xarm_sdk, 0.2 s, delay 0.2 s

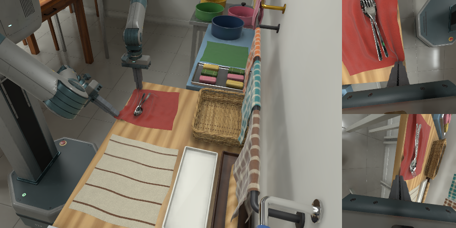R 450 0 833, 78 0 -63, 63 0 78, 2. L 482 221 835, 7 -1 -100, -100 0 -7, 2. Base. Camera 877 -787 1616, -16 73 -67, 97 25 3
right.set_servo_cartesian([449.7, -0.4, 833.1, 128.8, 0.2, 90.0])
right.set_gripper_position(11)
left.set_servo_cartesian([482.4, 221.5, 835.4, -175.9, -0.3, -90.0])
left.set_gripper_position(14)
base.move(0.0, 0.0, 0.0)

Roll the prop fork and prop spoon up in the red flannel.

right.set_servo_cartesian([456.8, -3.0, 853.5, 136.9, -0.2, 90.0])
right.set_gripper_position(0)
left.set_servo_cartesian([485.0, 222.4, 846.4, -179.6, 0.3, -90.0])
left.set_gripper_position(0)
base.move(-0.2, 0.1, 0.0)
